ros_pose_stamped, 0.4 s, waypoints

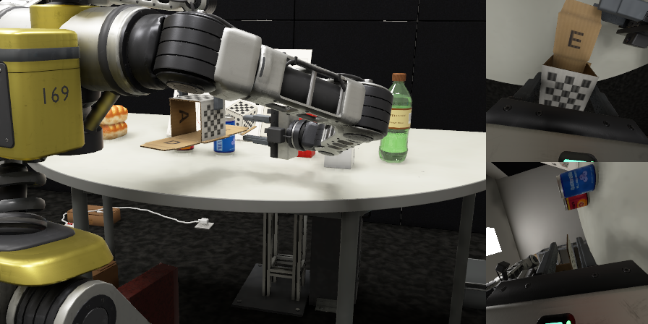R 530 -43 104, 9 100 0, 0 0 -100, 36. L 400 5 176, 0 0 -100, -10 -99 0, 86. Base. Camera -557 -648 338, 84 48 -25, 50 -87 1
right_pose: {position: {x: 0.5296, y: -0.0430, z: 0.1038}, orientation: {x: -0.706, y: 0.033, z: -0.033, w: 0.706}}
right_gripper: {position: 0.0364}
left_pose: {position: {x: 0.3997, y: 0.0046, z: 0.1760}, orientation: {x: 0.999, y: -0.050, z: 0.002, w: 0.001}}
left_gripper: {position: 0.0857}
base: {forward: 0.0000, left: 0.0000, turn_left: 0.000}

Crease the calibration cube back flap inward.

right_pose: {position: {x: 0.5295, y: -0.0423, z: 0.1032}, orientation: {x: -0.707, y: 0.034, z: -0.034, w: 0.706}}
right_gripper: {position: 0.0004}
left_pose: {position: {x: 0.4005, y: 0.0037, z: 0.1750}, orientation: {x: 0.999, y: -0.047, z: 0.000, w: 0.001}}
left_gripper: {position: 0.0604}
base: {forward: -0.0001, left: 0.0000, turn_left: 0.000}
